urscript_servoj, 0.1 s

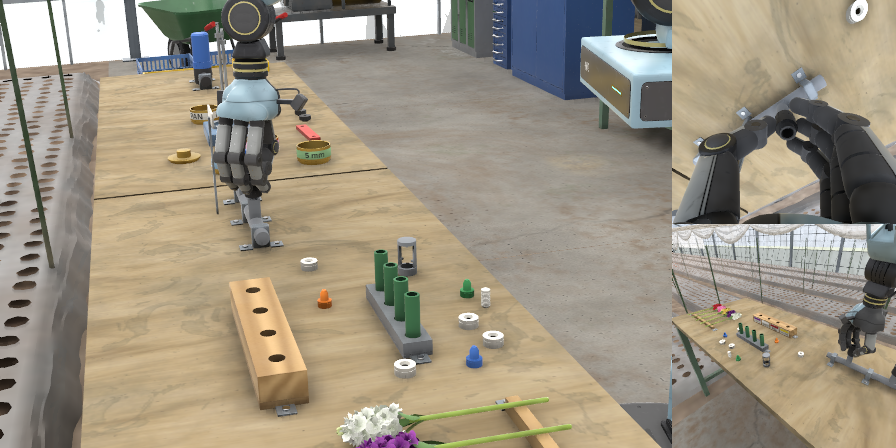R joints 10 46 7 99 0 33 -71, 757 -30 106, 4 9 -100, 40 91 9, 23, tips 0 -22 175, 30 15 176, 0 25 178, -30 15 176. Torso joints 576. Camera 566 1678 604, 3 -94 -33, -100 -1 -5
servoj([0.1663, 0.8024, 0.1206, 1.7300, 0.0048, 0.5810, -1.2466])
rq_move(216)
set_thumb([0.000, -0.022, 0.175])
set_index([0.030, 0.015, 0.176])
set_middle([0.000, 0.025, 0.178])
set_ring([-0.030, 0.015, 0.176])
set_torso([0.576])

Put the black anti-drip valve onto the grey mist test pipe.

servoj([0.0553, 0.7867, -0.0116, 1.7614, 0.1425, 0.5275, -0.8620])
rq_move(241)
set_thumb([0.000, -0.013, 0.172])
set_middle([0.000, 0.012, 0.174])
set_ring([-0.030, 0.016, 0.176])
